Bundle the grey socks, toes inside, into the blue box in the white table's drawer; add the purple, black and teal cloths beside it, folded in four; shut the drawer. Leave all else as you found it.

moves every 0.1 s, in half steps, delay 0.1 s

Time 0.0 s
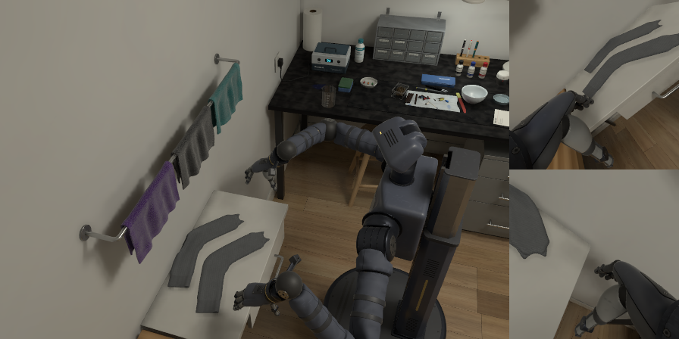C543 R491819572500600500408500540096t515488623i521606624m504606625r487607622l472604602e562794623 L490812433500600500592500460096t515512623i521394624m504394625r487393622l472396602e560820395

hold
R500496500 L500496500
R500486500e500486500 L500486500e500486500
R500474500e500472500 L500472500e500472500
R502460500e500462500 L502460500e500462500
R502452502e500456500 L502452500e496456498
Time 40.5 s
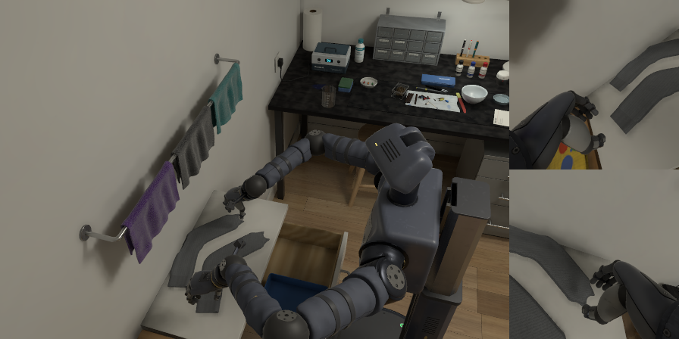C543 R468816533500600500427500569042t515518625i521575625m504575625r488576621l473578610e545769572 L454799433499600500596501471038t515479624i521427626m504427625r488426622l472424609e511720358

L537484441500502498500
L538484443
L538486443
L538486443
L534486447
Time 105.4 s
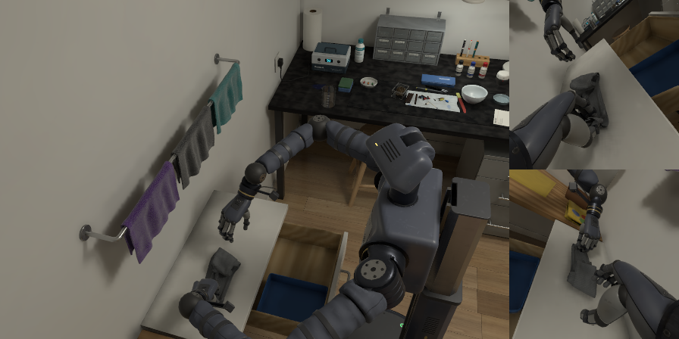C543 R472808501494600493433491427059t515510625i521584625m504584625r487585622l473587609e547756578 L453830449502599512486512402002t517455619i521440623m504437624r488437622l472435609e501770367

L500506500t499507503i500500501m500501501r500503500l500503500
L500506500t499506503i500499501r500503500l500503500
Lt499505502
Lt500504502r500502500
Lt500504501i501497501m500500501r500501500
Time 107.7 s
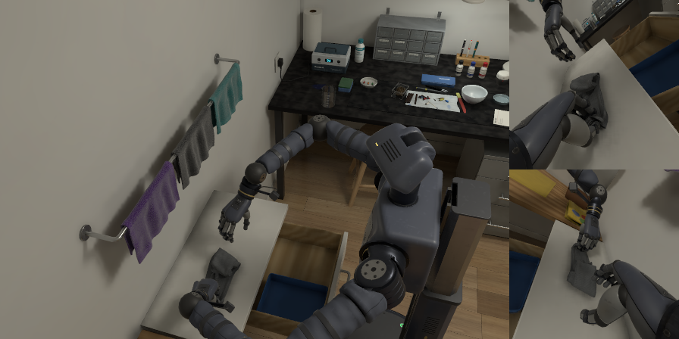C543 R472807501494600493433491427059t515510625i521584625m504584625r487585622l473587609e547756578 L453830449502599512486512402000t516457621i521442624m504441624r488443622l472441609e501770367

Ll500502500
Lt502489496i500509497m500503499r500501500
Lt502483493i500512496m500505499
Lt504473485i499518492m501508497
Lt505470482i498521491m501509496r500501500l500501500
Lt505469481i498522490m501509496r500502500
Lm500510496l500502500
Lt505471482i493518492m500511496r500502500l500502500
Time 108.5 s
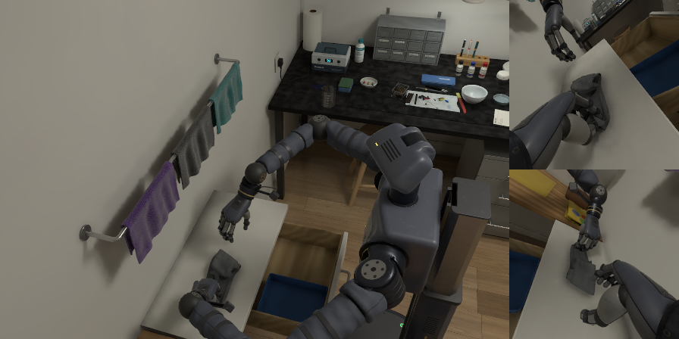C543 R472808501494600493433491427059t515510625i521584625m504584625r487585622l473587609e547756578 L452830449502599512486512402000t516453620i526445624m505443624r488446622l472444609e501770367

Lt505471482i494519491r500502500
Li496521490l500501500
L498506500t509470482i500523490m501513495l500501500
L500506500r500501500
Lm501513494r500501500l500501500
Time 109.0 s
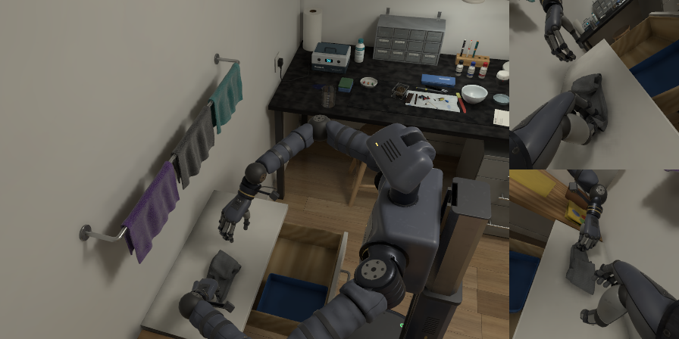C543 R472808501494600493433491427059t515510625i521584625m504584625r487585622l473587609e547756578 L452829449502599512486512402000t513453620i522445625m503442625r487448622l472446609e501770367

Lt508469481i497523489m502514494r500502500l500502500
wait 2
Lt508468480
Lr500501500
hold
R500500502 L502502500
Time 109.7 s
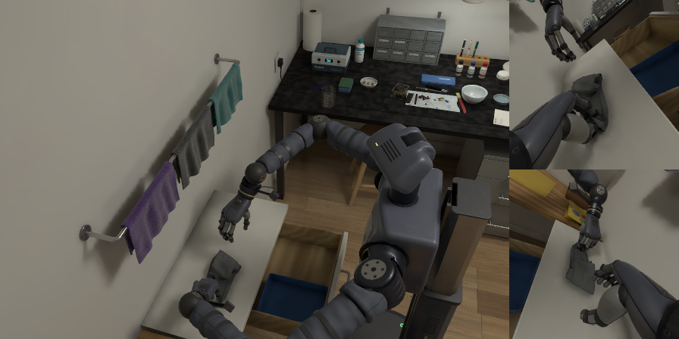C543 R472807501494600493433491427059t515510625i521584625m504584625r487585622l473587609e547756578 L452829449502599512486512402000t513453621i523445625m505442626r487450622l472448609e501770367

R504500506500502500500 L502494502
R509498509 L502484506496500500500
R511496513500504502500 L503474510496500500500
R513496515 L503470512496500500500
R513498515498504500500 L501472514496500500500
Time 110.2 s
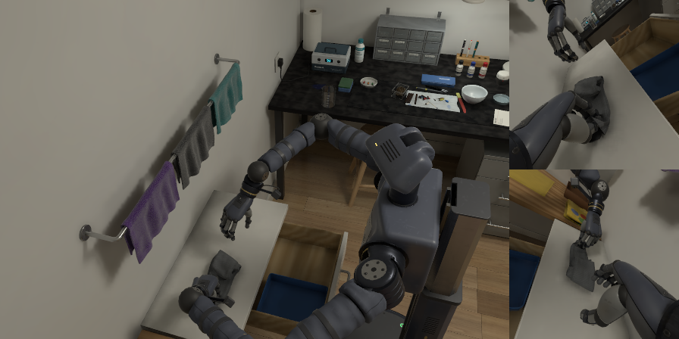C543 R474807504493600494431491428059t515510625i521584625m504584625r487585622l473587609e550756580 L453825450502600509486509401000t513453621i523445625m505442626r487450622l472448609e500768367

R511498515498504500500 L501474514496500500500
R511496515 L503474516494500502500
R513496517498504502500 L503476518494500502500
R513496517 L504474520494500500500
R514498519498504502500 L504476522494500500500
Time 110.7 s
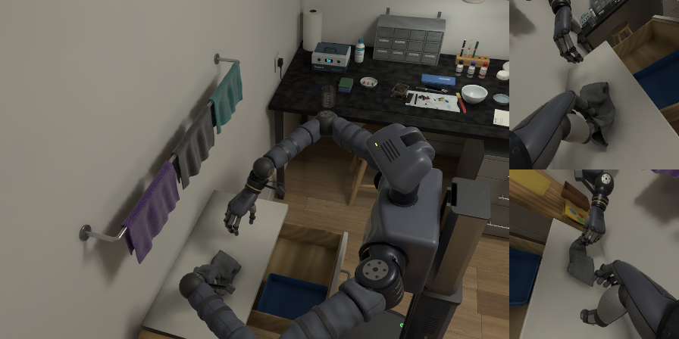C543 R477806508492599492429489431059t515510625i521584625m504584625r487585622l473587609e555756584 L453818455501600504486504401000t513453621i523445625m505442626r487450622l472448609e498765370

R511498517 L502476524492500501500
R512498519498504500500 L502480526492500501500
R514498519498504500500 L502482526494500500500e486478521
R514498519498504502500 L504488526492500501500e486480523
R513496517 L504490528492500503500
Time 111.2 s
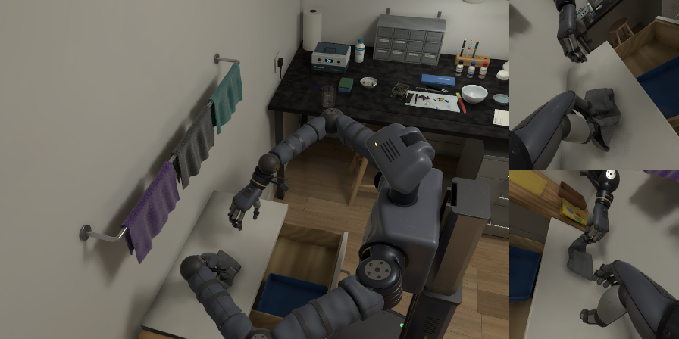C543 R480805513490599491427486434059t515510625i521584625m504584625r487585622l473587609e561756588 L454813461500600497486497401000t513453621i523445625m505442626r487450622l472448609e494760375

R513496517498502502500 L504496530492500503500
R513496517498502502500 L502496528490500503500
R513496517498504502500 L502498530488500501500
R513496517 L505498532490500501500
R511498517498502502500 L504500530490500501500
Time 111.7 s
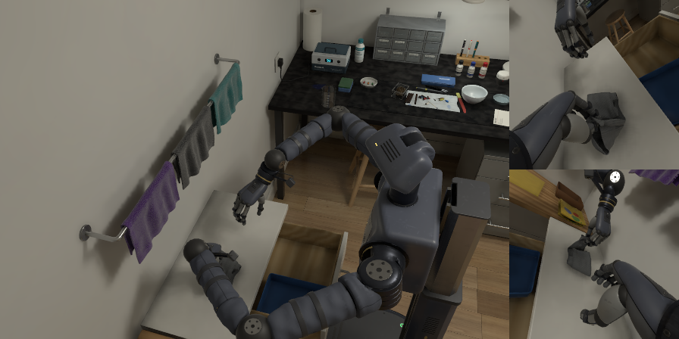C543 R484804518488599490425484436059t515510625i521584625m504584625r487585622l473587609e567756591 L455812470499599487486487402000t513453621i523445625m505442626r487450622l472448609e490758384

R511498513498502502500 L504498526492500503500
R509498509 L504500520494500502500
R505498508 L503500514496500500500
R502498504 L500500506
Lm500515493
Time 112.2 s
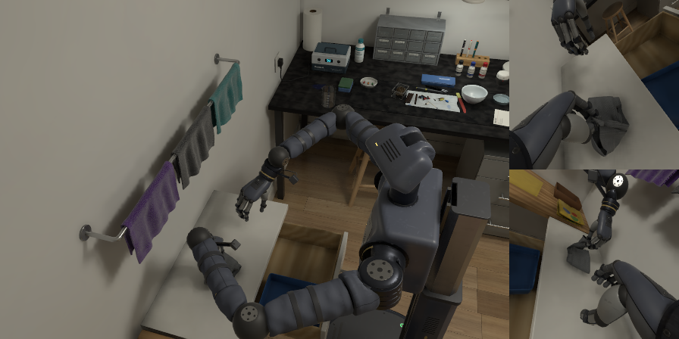C543 R486804520487599489425483436059t515510625i521584625m504584625r487585622l473587609e570756593 L455812473498599483486483402000t513453621i523445625m505442626r487450622l472448609e488757390

hold
hold
Li496524488l500501500
L500500502498500500500
L501500508496500500500
L501500514494500502500t508468480
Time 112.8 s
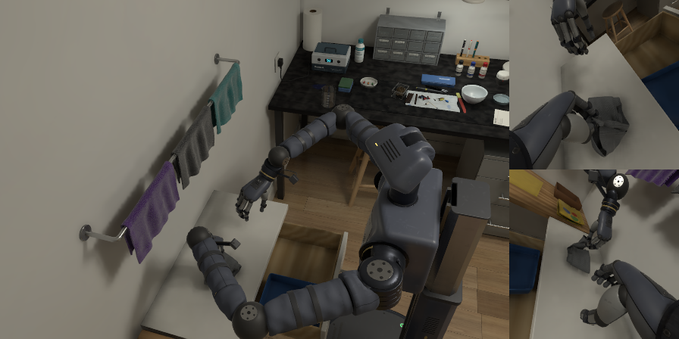C543 R486804520487599489425483436059t515510625i521584625m504584625r487585622l473587609e570756593 L456812474498598482486482403000t513453621i523445625m503443626r487450622l472449609e488757391

L502502520492500503500
L504504524488500503500
L504506524488500501500
L504508524488500501500
L502508522488500503500
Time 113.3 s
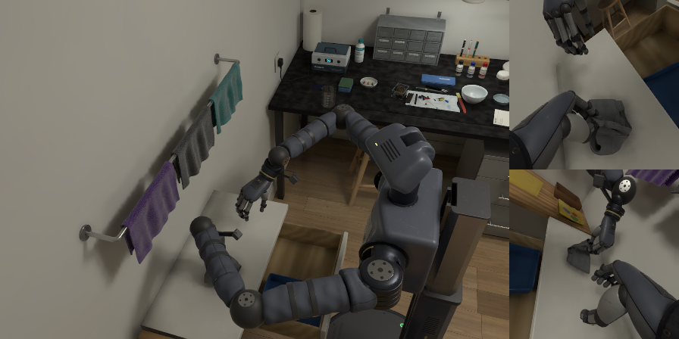C543 R486804520487599489425483436059t515510625i521584625m504584625r487585622l473587609e570756593 L456814480496596471487471405000t513452621i523445626m503443626r487450622l472449609e486756400

L502510520490500503500
L503512518492500503500
L503514518492500501500
L501516516492500501500
L503518514492500501500e498496530
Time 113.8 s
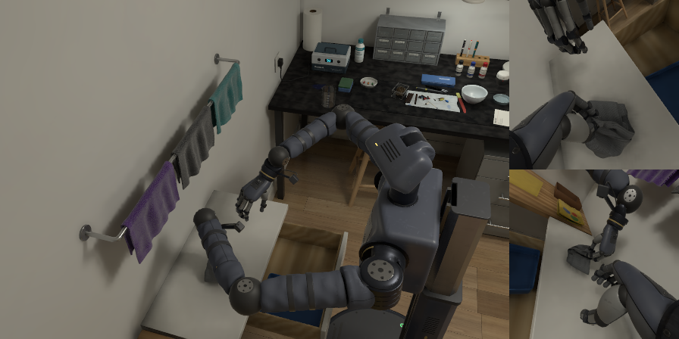C543 R486804520487599489425483436059t515510625i521584625m504584625r487585622l473587609e570756593 L457817484495593464487464408000t513452621i523445626m503443626r487450622l472449609e486756408

L503518512492502503500
L501516510494500502500
L500514506496500500500
L500508504
hold
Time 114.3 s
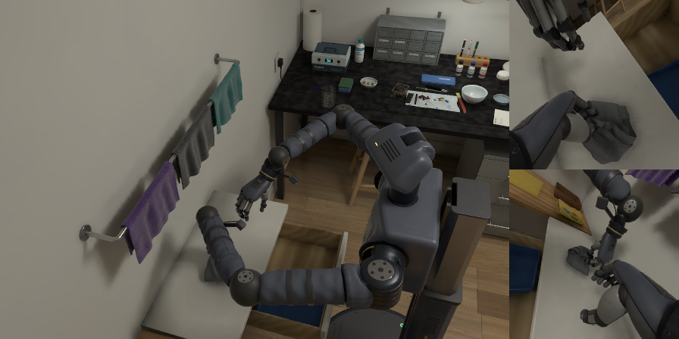C543 R486804520487599489425483436059t515510625i521584625m504584625r487585622l473587609e570756593 L457821486494591460487459410000t513452621i523445626m503443626r487450622l472449609e486756413

hold
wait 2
L500506502
L502512506
L503514508
L502512506
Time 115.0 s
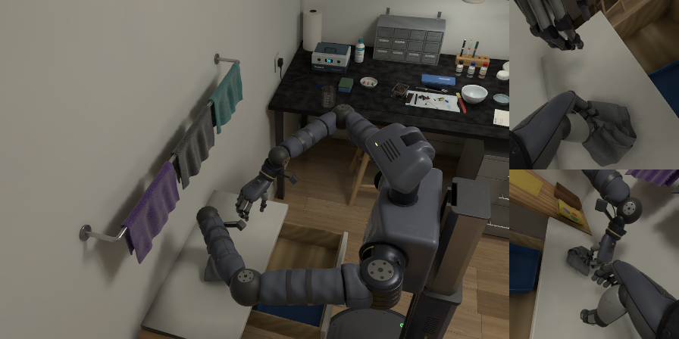C543 R486804520487599489425483436059t515510625i521584625m504584625r487585622l473587609e570756593 L457822487494591460487460409000t513452621i523445626m503443626r487450622l472449609e486757414

L500508504
hold
L500500500
hold
Lt508469480
Lt506480489i497515493m501508495r500496500l500495501
Lt503504500i498499498m501497498r500489500l499487501
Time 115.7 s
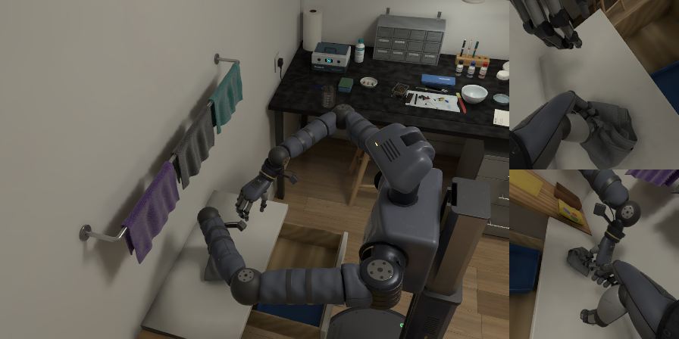C543 R486804520487599489425483436059t515510625i521584625m504584625r487585622l473587609e570756593 L457824488494591460487459410000t513452621i523445626m503443626r487450622l472449609e486758415

Lt502521503i499488500m501489499r500484501l500484500
Lt503525504i499486500m501489500r500489500l501485499
Lt502522503i500487501m500491501r500491499
Lt501508501i500495500m500497500
Lt500501500i500499500r500496500
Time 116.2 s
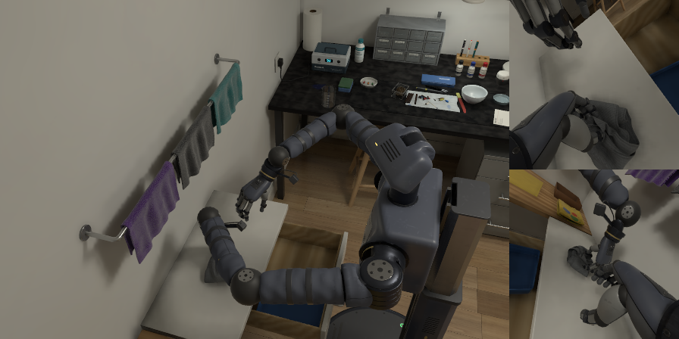C543 R486804520487599489425483436059t515510625i521584625m504584625r487585622l473587609e570756593 L457824488494591460487459410033t515478625i521430625m504430625r487432621l472429609e486758415

Lt500498500i500501500
hold
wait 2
L502490500502500500500t500502500i500498500m500498500r500498500l500498500
L502480500506502500500t500504500i500496500m500496500r500496500l500496500
L500470498510504499500t500505500i500495500m500495500r500495500l500495500
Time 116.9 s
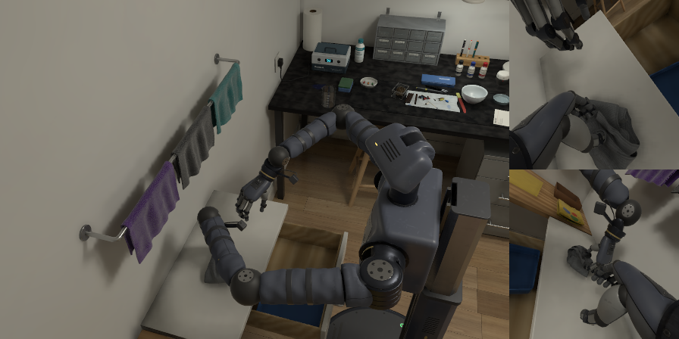C543 R486804520487599489425483436059t515510625i521584625m504584625r487585622l473587609e570756593 L457822488494592462487461409034t515478625i521429625m504429625r487428622l472426609e486757414

L500466498512504497500
L502466498516506495500t500508500i500492500m500492500r500492500l500492500
L502470496518510495500t500503500i500497500m500497500r500497500l500497500
L501474492520514494500t500510500i500490500m500491500r500490500l500491500
L501476488522516494500t500503500i500497500m500498500r500497500l500496500
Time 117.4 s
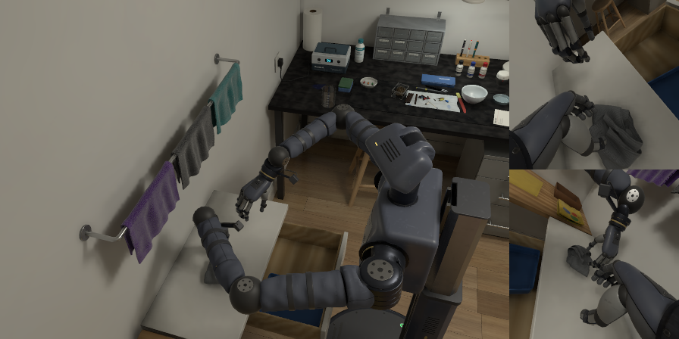C543 R486804520487599489425483436059t515510625i521584625m504584625r487585622l473587609e570756593 L458813488495597476478476406051t515486625i521420625m504420625r487419622l472417610e486757406

L503480486521516492500t500510500i500490500m500490500r500490500l500492499
L501482486521516492500t500503500i500498500m500497500r500498500l500498500
L501488486520514494500t500510500i500491500m500490500r500491500l500492498
L501490488518512495500t500504500i500496500m500496500r500496500l501497499e504508476
L503494490514510495500t500511500i500489500m500489500r500489500l500491496
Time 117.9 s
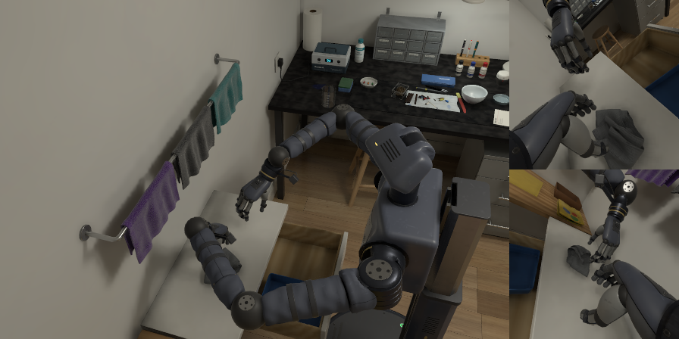C543 R486804520487599489425483436059t515510625i521584625m504584625r487585622l473587609e570756593 L458809485499600497463497407074t515497625i521408626m504408625r487408622l472407608e487761398

L501496492508506497500t500515498i500485499m500485500r500485499l500490495
L502500496504504498500l499490495
Ll500494497
L500500500r500498500
hold
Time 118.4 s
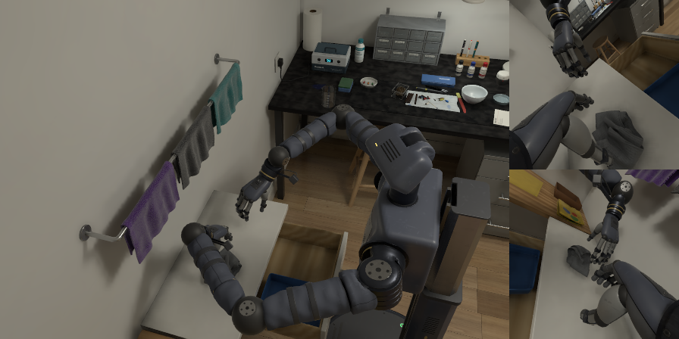C543 R486804520487599489425483436059t515510625i521584625m504584625r487585622l473587609e570756593 L458809484500600500461500408096t515512623i521394624m504394625r487393621l472395602e487762397

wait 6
Lt500504499i500495498m500497499
Lt500512495i500486493m500490495r500495497l500498499
Lt500518489i500484490m500483489r500488493l499493495
Lt501518487i500485488m500483487r500480487l498485487
Lt500512489i500488489r501486489l498483484
Lt499506494m500492493r501492493
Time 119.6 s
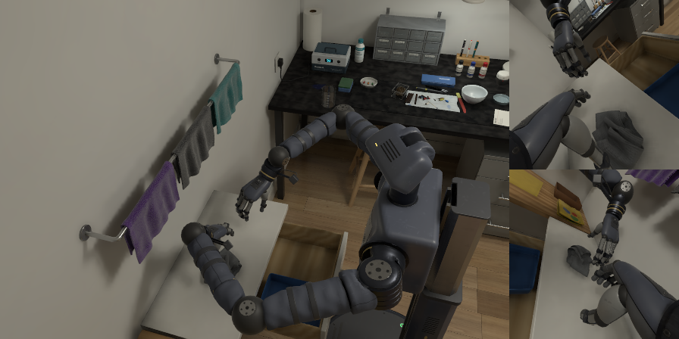C543 R486804520487599489425483436059t515510625i521584625m504584625r487585622l473587609e570756593 L458809484500600500461500408096t516533611i521376612m504376613r487377611l471386595e487762397

Lt497502497r500494495
Lt499501499l499496495
R502500502500502500500t500502500i500499500r500499500l500499500 L500502498t501500500m501500500r500498498l499498497
R509498507498506502500t500501500m500499500 L500508496m500500501
R515496515496512506500m500499500r500498500l500497500e529492512 L502518494500502500500m500500501r500501501
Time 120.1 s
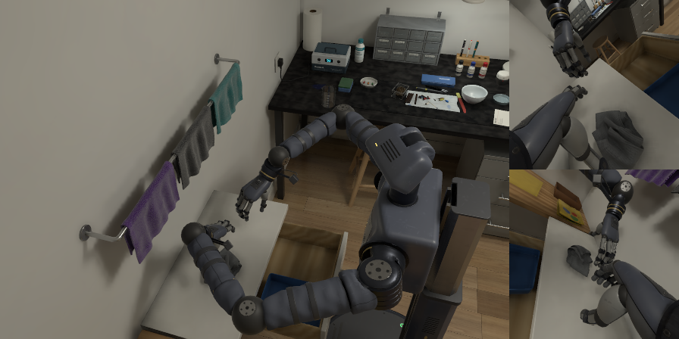C543 R486804521486598489424482438058t515511625i521583625m504584625r487584622l473586609e572756593 L458810483500600500461500408096t515536607i521370607m504370609r488370605l470378587e487762396

R524494522495516510500t501508499i500496500m500498500 L503528492500506500500t500499500i500501501m500501500
R530492526493520511500t500503500m500496500r500497500l500498500 L503536488500506500500i500501500m500501500r500501501l500498498
R532492526491522511500t501509499i500495500l500498500 L503538490500506500500t500496503i500502501m500502501
R528492526491522513500t501518497i500490499m500493499r500496500l500497500 L503538492500506500500t501500500i500499500m500499500r500501501
R526492524493520513500t500502500i500498500m500499500 L502540494500506502500t500497503i500502502m500501501
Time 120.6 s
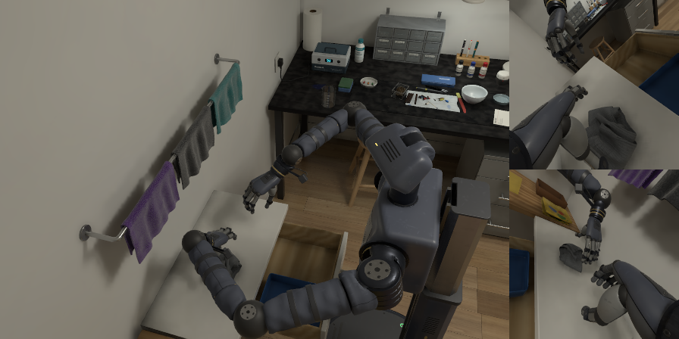C543 R493802527474596486416470454040t516522623i521576625m504579625r487580622l473582610e586757598 L459819481500600500456500410096t515534608i521371608m504371609r488371606l470376585e488767396

R526492522493518515500t500505500i500495500m500496500r500497500l499497500 L502540496t500501499i500499500m500499500l500500501
R524494520495516514500t499491501i500502500m500499500r500498500 L502540496500502500500t500497502i500502501m500502501
R522494518495516514500t500496501i500501500m500501500r500497500l500497500 L502538498t500501499i500501500m500501500
R517494515495514512500i500501500m500499500 L502536500500502500500t500497503i500503502m500502501e502510506
R515496513495512510500m500500501r500498500 L500530500t500494505i500504503m500502501r500505504l501504504
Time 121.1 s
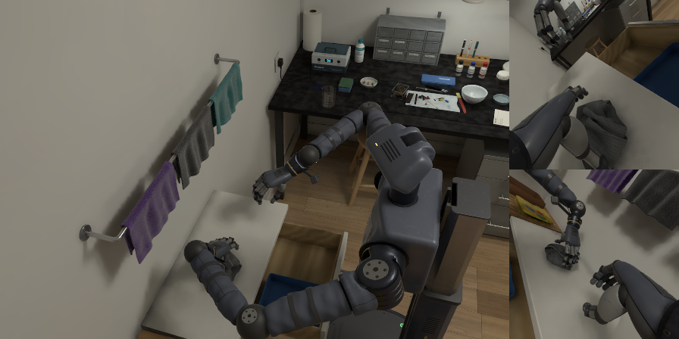C543 R498800533460590486415457469041t515519624i521575625m504577625r487576622l473578610e599760599 L459829480500600500454500411096t515532609i521373609m504373610r488371607l470377586e489771397

R511496509497508508500t500505499i500498500m500499500 L500522498t500492505i500505503m500503501
R506498506498506506500t499500500i500499500m500498500 L500516498t500504497i500498499m500499500r500499499l500499499
Rt500499500 Ll500498498
Ri500501500 L500502500t500507495l500498498
R500500500 Ll500499499
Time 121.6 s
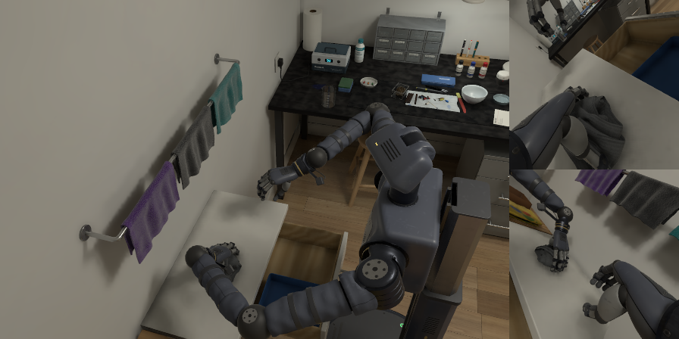C543 R500799534455588486416453474039t515520624i521574625m504574625r487575622l473577610e603760599 L459833480500600500454500411096t515534608i521373610m504372611r488372607l470378587e490773397

Lt500500499
hold
Lt500497504i500503503m500503503r500503503l501502502
Lt500497503i500502502m500501501r500506505l501504505
L500498500t500487508i500508504m500505502r500506505l501504505
Lt500498501i500502501m500501500r500502501l500501501
Lt500497501i500503502m500502501r500504503l501503503
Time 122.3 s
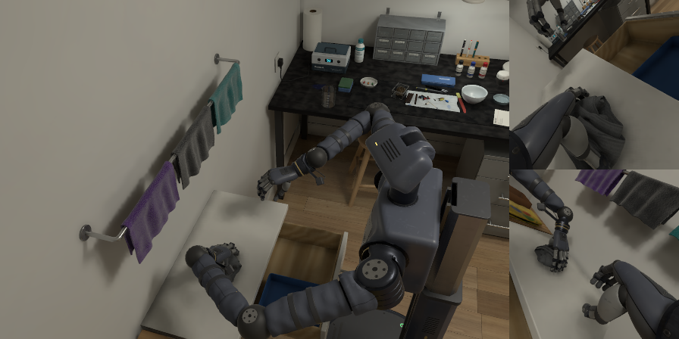C543 R500799534455588487416453474040t515520624i521575625m504574625r487575622l473577610e603760599 L459833480500600500454500411096t515526614i521379613m504376613r488378612l471382591e490773397

Lt500495502i500504502m500502501
Lt500487507i500508504m500505502
Lt501477510i499513505m500508503
L502498500t502471510i499515505m500508503l500501501
Lt502470508i500514505m500508503r500502501l500502502
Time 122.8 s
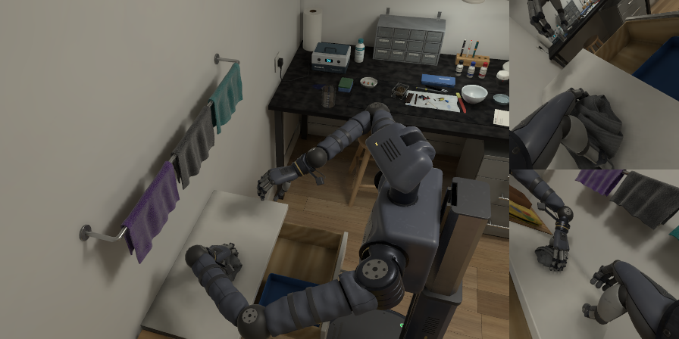C543 R500799534455588487416453474040t515520624i521575625m504574625r487575622l473577610e603760599 L459832480499600500454499411096t515515620i520389618m504383616r488381614l472384593e490772397

L502504502t502472505i500511504m500507503r500503502l500503503
Lt502473502i500509503m500507503r500505503l500504504
L502510502t501476502i500510504m500509505r500506504l500505504
Lt501490501i500501502m500504504r500503502l500503502
L504512502t499510499i501491500m500498503r500503502
